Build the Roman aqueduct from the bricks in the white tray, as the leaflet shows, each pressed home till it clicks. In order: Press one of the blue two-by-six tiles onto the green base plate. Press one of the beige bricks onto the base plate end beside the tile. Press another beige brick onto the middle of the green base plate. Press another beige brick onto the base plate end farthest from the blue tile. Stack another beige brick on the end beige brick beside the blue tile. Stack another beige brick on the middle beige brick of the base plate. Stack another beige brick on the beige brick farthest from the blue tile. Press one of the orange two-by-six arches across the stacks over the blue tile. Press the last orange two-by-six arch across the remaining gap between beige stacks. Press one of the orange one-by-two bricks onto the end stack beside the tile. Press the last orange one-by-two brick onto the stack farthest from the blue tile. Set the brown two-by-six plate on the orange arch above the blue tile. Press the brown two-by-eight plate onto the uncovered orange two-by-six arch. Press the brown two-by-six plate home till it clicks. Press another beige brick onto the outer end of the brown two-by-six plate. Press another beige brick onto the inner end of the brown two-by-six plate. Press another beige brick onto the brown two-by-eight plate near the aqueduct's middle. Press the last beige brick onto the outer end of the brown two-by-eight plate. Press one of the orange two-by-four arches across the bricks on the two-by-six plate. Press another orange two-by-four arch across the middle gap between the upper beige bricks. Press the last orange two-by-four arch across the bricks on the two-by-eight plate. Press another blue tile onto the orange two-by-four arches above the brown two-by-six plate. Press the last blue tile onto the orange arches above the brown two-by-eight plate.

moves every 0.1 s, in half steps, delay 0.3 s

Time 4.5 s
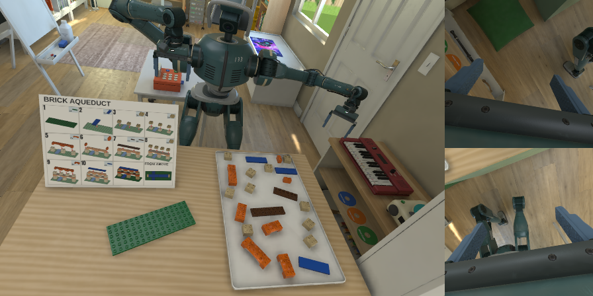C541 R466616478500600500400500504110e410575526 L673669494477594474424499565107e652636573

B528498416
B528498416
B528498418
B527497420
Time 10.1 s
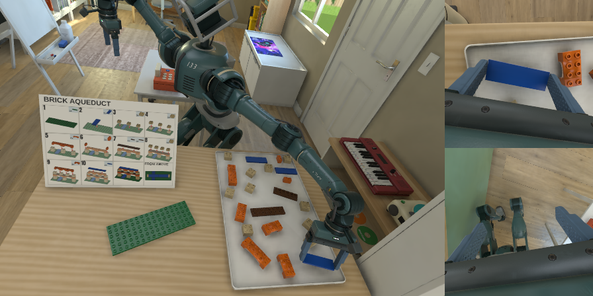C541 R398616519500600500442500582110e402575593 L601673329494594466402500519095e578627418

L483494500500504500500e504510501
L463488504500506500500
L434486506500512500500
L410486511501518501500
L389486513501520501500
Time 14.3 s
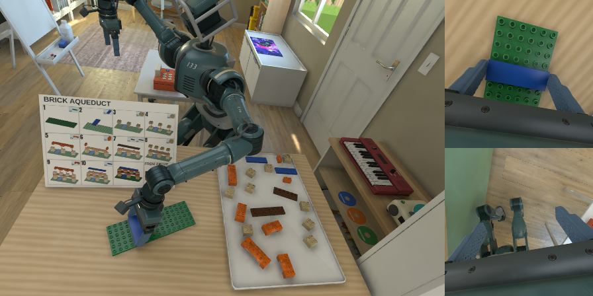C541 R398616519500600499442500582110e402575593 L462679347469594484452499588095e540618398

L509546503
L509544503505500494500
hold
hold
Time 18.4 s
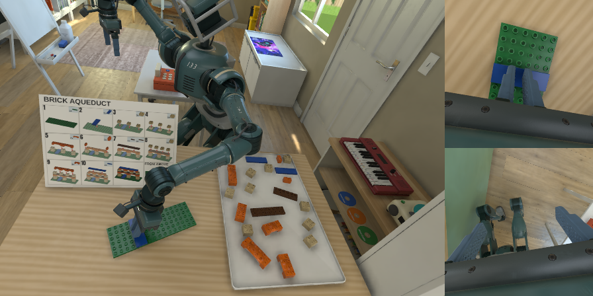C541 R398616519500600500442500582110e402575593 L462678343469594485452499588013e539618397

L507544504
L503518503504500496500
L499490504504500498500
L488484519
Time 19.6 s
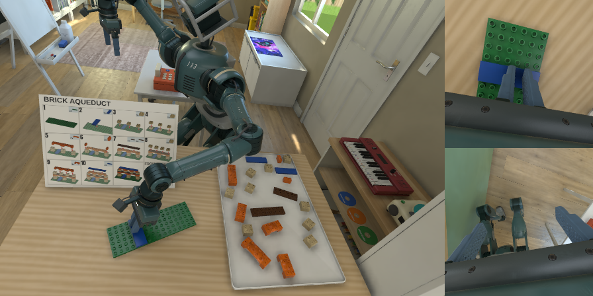C541 R399616520500600499442501582110e402575593 L460678348468593484452499588013e539618397

hold
L504526501
L500504500504500496500
L500490500
L506480500501500501530
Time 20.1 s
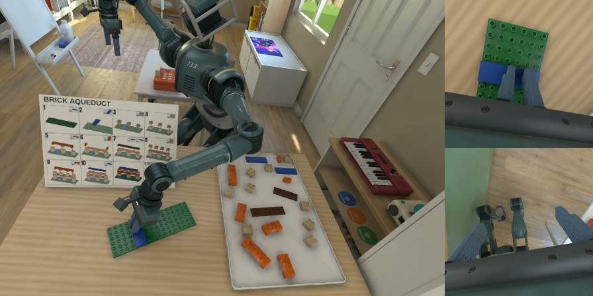C541 R399616520500600499442501582110e402575593 L460678348468593483452500588013e540617397

L530474501501500499500
L562478501503500497500
L592482502503500494500
L613484502504500493500
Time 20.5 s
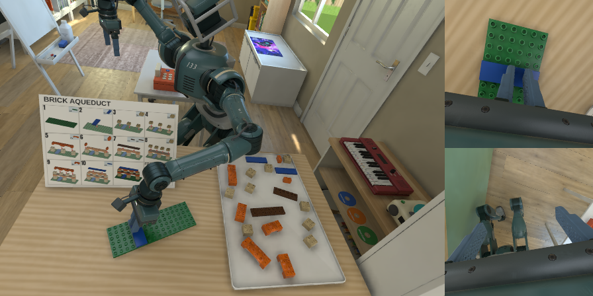C541 R398616519500600500442500582110e402575593 L461676348470594485452499588024e541617398

L622484502504500493500
L622486502504500493500
L623488503505500491500
L623488501505500491500
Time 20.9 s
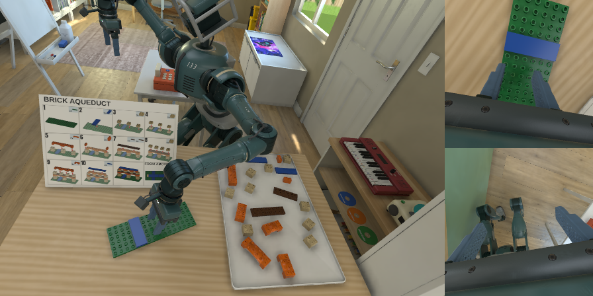C541 R398616519500600499442500582110e402575593 L479672348473595486452499588043e553618401

L623490501505500491500
L625494502505500491500e545524537
L625496502505500491500e541528536
L623496501505500491500e533522532
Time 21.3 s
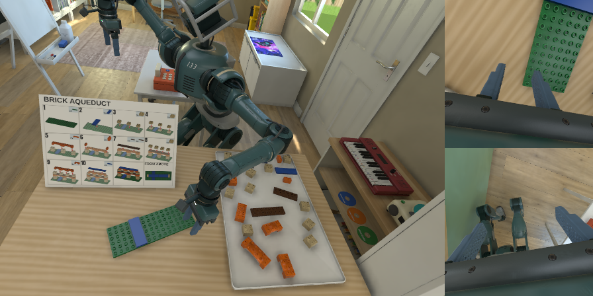C541 R398616519500600499442500582110e402575593 L505669348479597489452499587043e568623409

L625500502505498491500e531518532
L625502502503498491500e528514529
L625504502503500491500e523510525
L623506501504500490500e516506518
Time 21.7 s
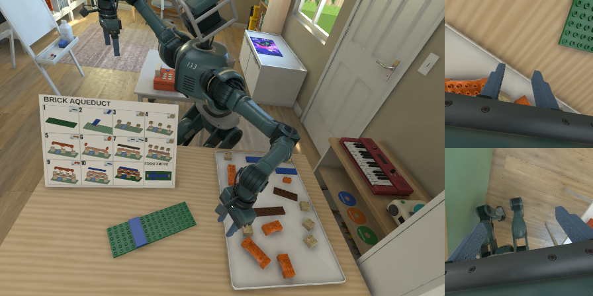C541 R398616519500600499442500582110e402575593 L535667349485599493451499587043e579629419

L623508501505500491500e512504517
L623508501504500493500e509500511
L625510502503498491500e507494507
L622512502504498490500e500490497
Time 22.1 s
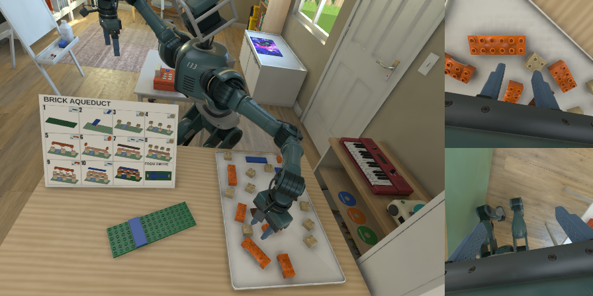C541 R398616519500600499442500582110e402575593 L559668349490599495451500587043e582630423

L613514502504500490500e494490492
L599514500503500491500
L575514499501500493500
L548512499501500496500
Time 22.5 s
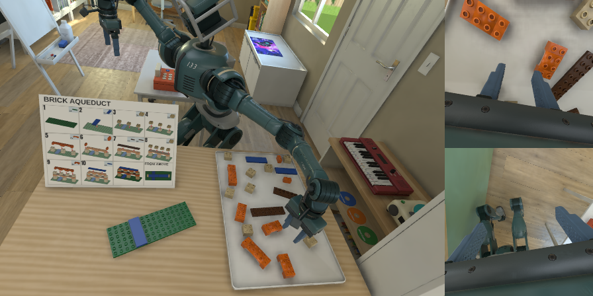C541 R398616519500600499442500582110e402575593 L586670349495600498450499587043e584629424

L524506498
hold
hold
hold
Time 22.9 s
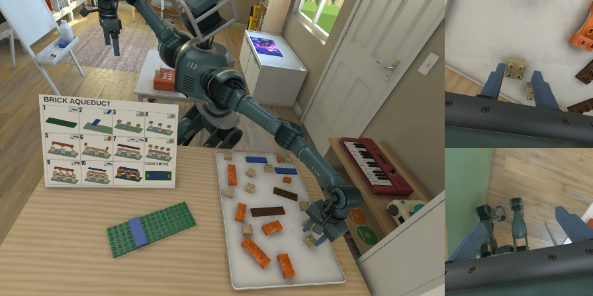C541 R398616519500600499442500582110e402575593 L603673350499600501450499587043e581627420

L501518499
L500534500
L500530500500498500500
L500516500500498500460
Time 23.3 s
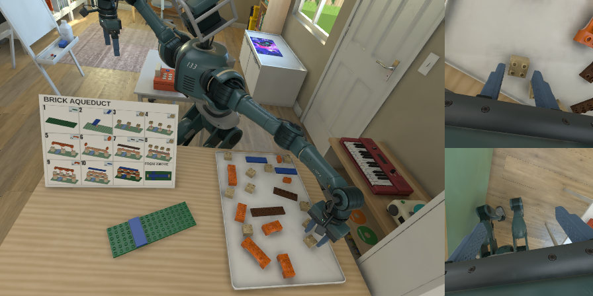C541 R398616519500600499442500582110e402575593 L603673349499600500450499587043e581627420

L499506499500500500460
L499502499499500499460
L500500500500500500467
L501500501500500500500
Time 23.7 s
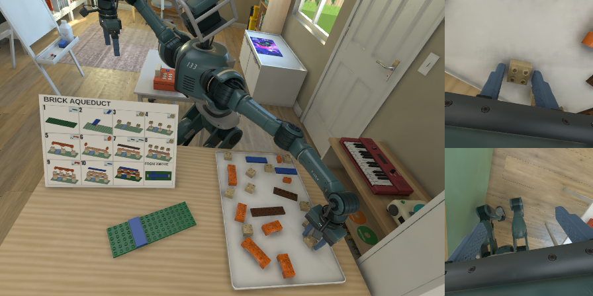C541 R398616519500600499442500582110e402575593 L603679349500600501449499586043e581628421

hold
L500496500
L500472500
L493448499
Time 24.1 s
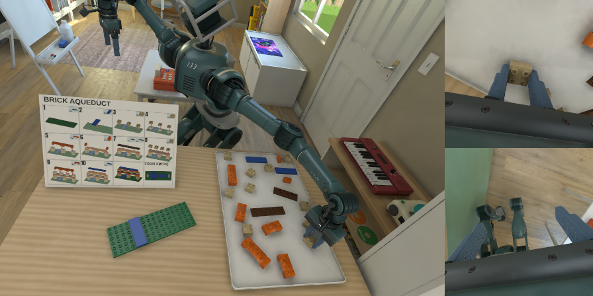C541 R398616519500600500442500582110e402575593 L603679349500600500450500586031e581628421

L466452498
L433470495e504510507
L404482494
L382486494501502501500
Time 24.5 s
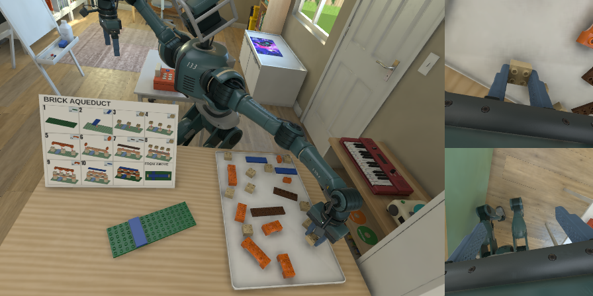C541 R398616519500600500442500582110e402575593 L602672349500600500450500586031e582626421

L374488494
L371490494
L371492494
L370492492
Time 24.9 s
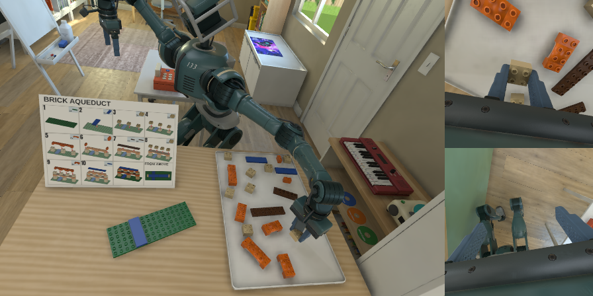C541 R398616519500600500442500582110e402575593 L584668348501600500450500587031e582628422

L370494492
L372496492
L372498492500502503500
L372500492
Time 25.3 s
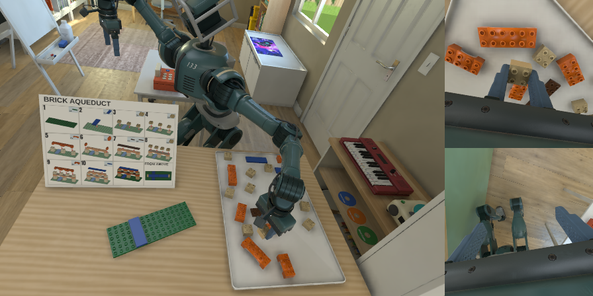C541 R398616519500600500442500582110e402575593 L552666347500600500450500587031e576625415

L372504492
L372506492
L372506492e418476461
L372508492e413472464
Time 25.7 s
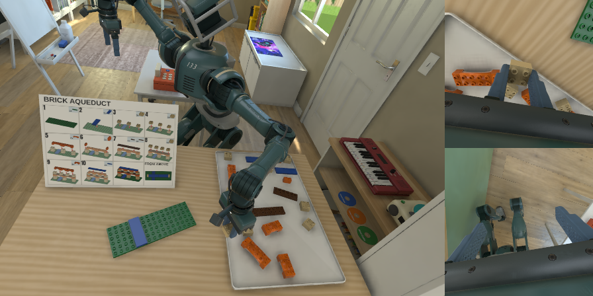C541 R398616519500600500442500582110e402575593 L525666345500600501451499587031e564621407

L372506492e404478467
L372510492500502500500
L372512492
L374516494
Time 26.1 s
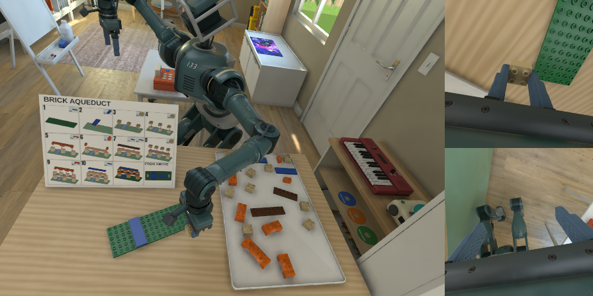C541 R398616519500600500442500582110e402575593 L497668344500600501451499587031e545616399

L380516494
L388516493
L411516493
L439514495
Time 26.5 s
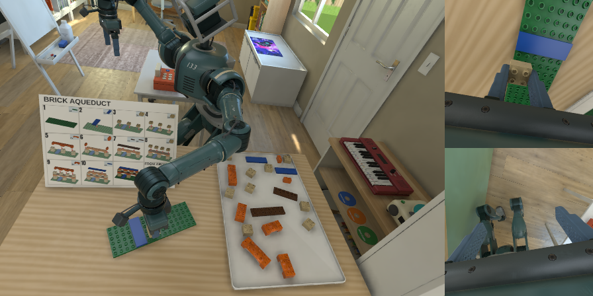C541 R398616519500600500442500582110e402575593 L470671343500600502452498588031e518616396

L470510497
L490506499499502501500
L500504500
hold
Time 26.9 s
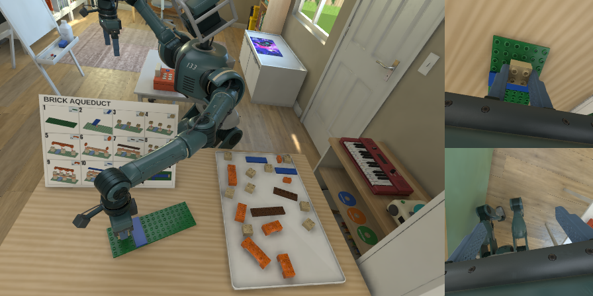C541 R398616519500600500442500582110e402575593 L452674342500600502452498588031e499618400

hold
hold
L505506494500498500500
L507514490500496500500
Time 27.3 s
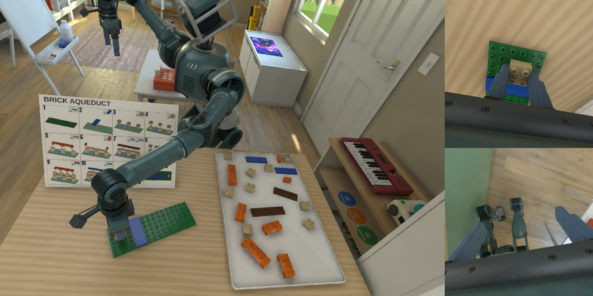C541 R398616519500600500442500582110e402575593 L452674342499600501453499588031e500619400

L504514493500496500500
L500510497
L500506500
L500508500
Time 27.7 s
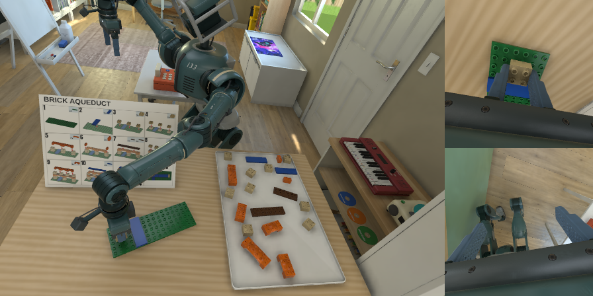C541 R398616519500600500442500582110e402575593 L453676341499600501451498587031e499620400

L501514499
L501522501
L501526501500500497500
L503530500
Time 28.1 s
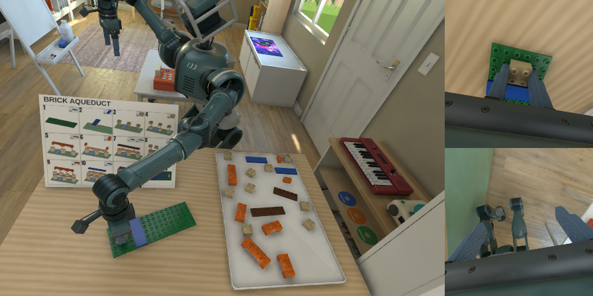C541 R398616519500600499442500582110e402575593 L453678341499600501451499587031e498621400

hold
hold
hold
L500516500501500499500
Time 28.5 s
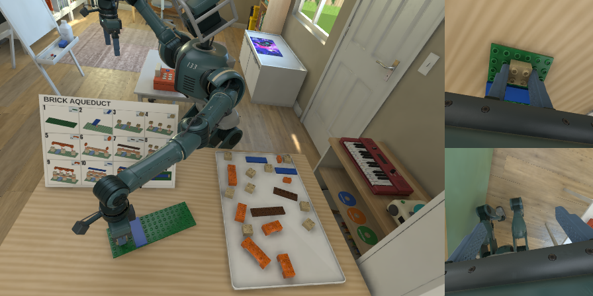C541 R398616519500600499442501582110e402575593 L453679341499600501451499587031e498621400

L500504500501500499512
L500502500
hold
L500498500
L500494500
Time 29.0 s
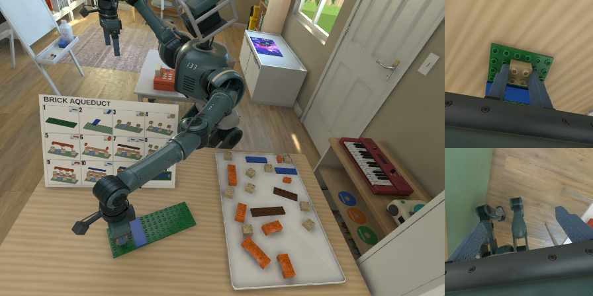C541 R398616519500600499442500582110e402575593 L453679341500600501451499587031e498621401

L500474500
L504454501
L531458505
L563476509500498500500
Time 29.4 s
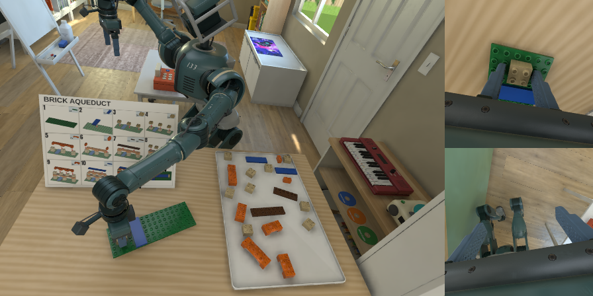C541 R398616519500600500442500582110e402575593 L453678341500600501451499587043e498620401

L594486514501496501500
L611486519501496501500
L619488522500496500500
L619492522500496500500
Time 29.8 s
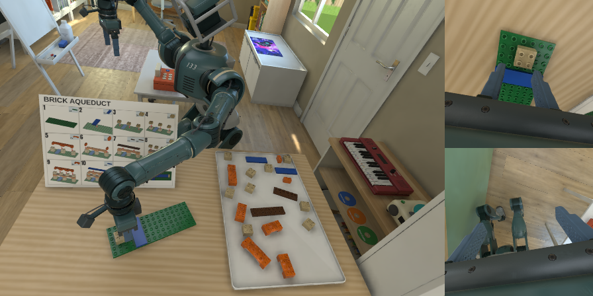C541 R398616519500600500442500582110e402575593 L462671342500600501450499586043e517616396

L621494521501494499500
L622494519
L621494521501496501500
L621496521501496501500
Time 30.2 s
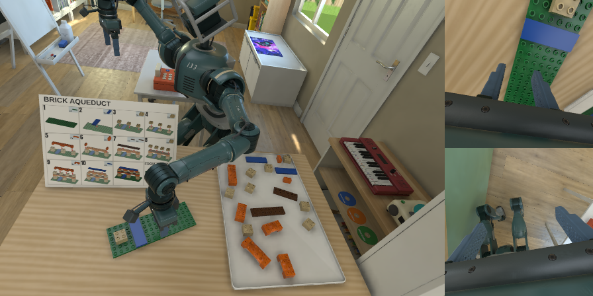C541 R398616519500600499442500582110e402575593 L487668346499600500447500585043e545617399

L621498521501494499500
L621500521
L621500521501496499500
L621502521500496500500
